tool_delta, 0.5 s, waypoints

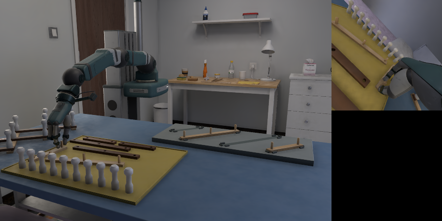R -357 315 913, 0 100 0, -32 0 -95, 8, tips 15 31 124, 15 63 125, 7 44 74. Base. Camera 1127, 0 22 98, 100 1 0

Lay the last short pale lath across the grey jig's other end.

R500500500500500500493t499507500i500491500m500500500 B500500500
